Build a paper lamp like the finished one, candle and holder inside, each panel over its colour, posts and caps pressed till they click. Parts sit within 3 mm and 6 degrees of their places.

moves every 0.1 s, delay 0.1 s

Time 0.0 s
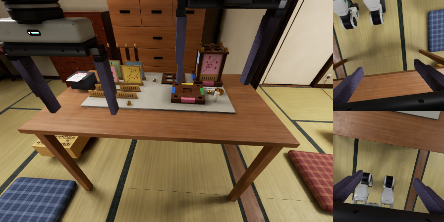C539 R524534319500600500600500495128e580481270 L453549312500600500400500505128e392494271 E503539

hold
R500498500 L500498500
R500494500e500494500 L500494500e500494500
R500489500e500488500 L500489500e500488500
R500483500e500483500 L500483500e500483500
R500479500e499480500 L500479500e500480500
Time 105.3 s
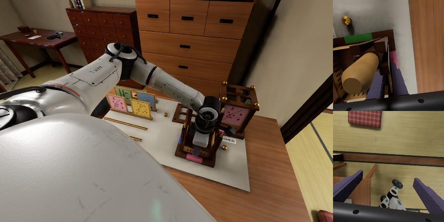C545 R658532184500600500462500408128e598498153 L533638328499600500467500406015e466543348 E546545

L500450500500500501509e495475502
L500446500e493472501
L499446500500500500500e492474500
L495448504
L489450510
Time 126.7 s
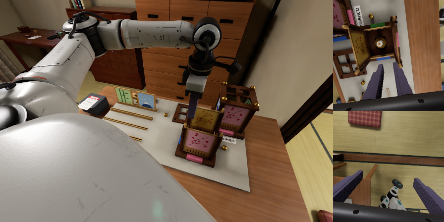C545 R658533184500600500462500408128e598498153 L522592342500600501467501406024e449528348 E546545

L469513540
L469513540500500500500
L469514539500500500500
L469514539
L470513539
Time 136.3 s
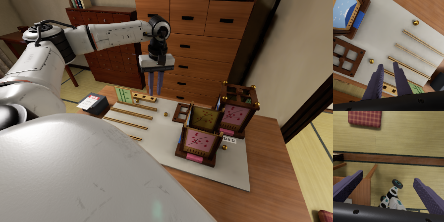C545 R658532184500600500462500408128e598498153 L484598380488599503408490462024e425532343 E546545

L460513532505480503500
L460512532505480503500
L460512532505480503500
L460512532506480502500
L461512531507480502500
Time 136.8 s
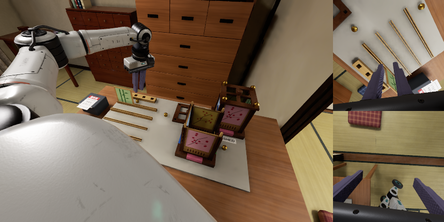C545 R658532184500600500462500408128e598498153 L462605397480598506430490429024e421534341 E546545

L461512531507480503500
L461512532506481503500
L461512532506482502500
L463512530506485502500
L475513521504491501500
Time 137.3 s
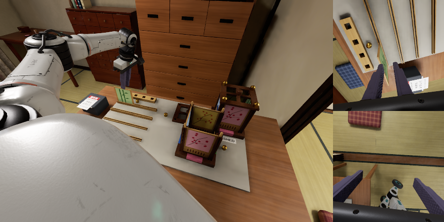C545 R658532184500600500462500408128e598498153 L440612415474596507462497408024e424537343 E546545

L488513511
L496508505502500500500
hold
L500500500
L501500500500500500500
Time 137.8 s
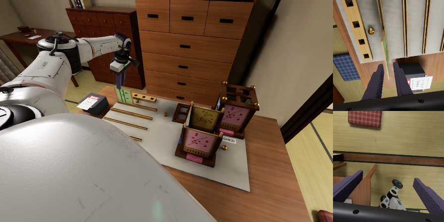C545 R658532184500600500462500408128e598498153 L432617421472596509469500405024e428539344 E546545

hold
hold
L501513500
L502526500
L501529501
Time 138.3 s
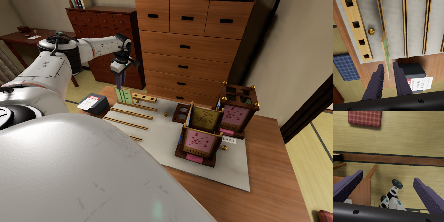C545 R658532184500600500462500408128e598498153 L432619421472596509469500405024e429540344 E546545

L501525501500500501476
L501515500e509503503
L501505500
hold
L499500500
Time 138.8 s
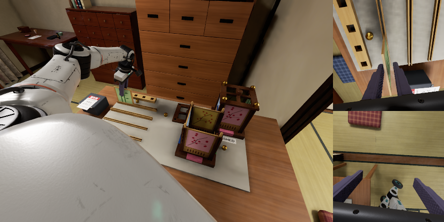C545 R658532184500600500462500408128e598498153 L433630421471595509470500405024e433543345 E546545

hold
hold
hold
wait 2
L500488500
L500475500
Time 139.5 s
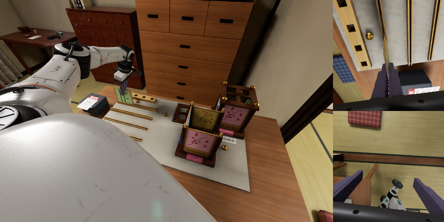C545 R658532184500600500462500408128e598498153 L433629421471595509469500405003e433543345 E546545

L500463500
L501455499500498499500
L503451498500494498500
L506451495500490498500
L514453490500487498500
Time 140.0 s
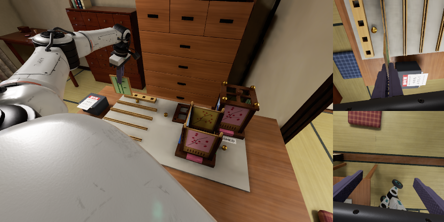C545 R658532184500600500462500408128e598498153 L434606420473596508475501403003e428536344 E546545

L522457485500486498500
L530465479500486498500
L536473474500485498500
L539481472500485498500
L542487471500485498500
